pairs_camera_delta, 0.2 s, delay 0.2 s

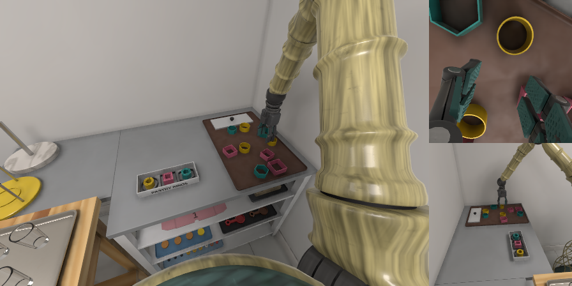R 274 -41 895, -1 77 64, 46 57 -68, 60. Base. Head -24 41. Camera 1479, 0 -75 -66

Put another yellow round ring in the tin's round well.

position x=+55 y=-12 z=+25 rotation rx=+0.1 ry=+6.8 rz=+5.7 | base forward=+0 left=+0 turn_left=+0.0
